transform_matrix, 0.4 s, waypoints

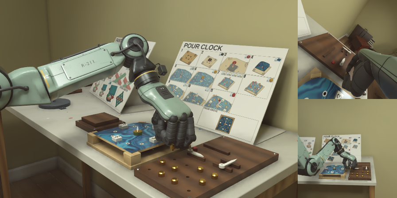R 669 -16 859, 0 0 -100, 44 -90 0, 0, tips 22 41 129, 25 68 131, 8 52 79, -13 49 71. Camera 396 -686 1164, 29 93 -24, 95 -30 0
matrix: 0.897 0.443 0.003 0.669 0.443 -0.897 0.005 -0.016 0.005 -0.003 -1.000 0.859; gripper: 0.000; thumb: 0.022 0.041 0.129; index: 0.025 0.068 0.131; middle: 0.008 0.052 0.079; ring: -0.013 0.049 0.071

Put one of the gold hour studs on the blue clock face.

matrix: 0.760 0.650 -0.009 0.681 0.650 -0.760 0.012 0.054 0.000 -0.015 -1.000 0.869; gripper: 0.001; thumb: 0.023 0.047 0.126; index: 0.025 0.062 0.128; middle: 0.008 0.053 0.077; ring: -0.013 0.051 0.068
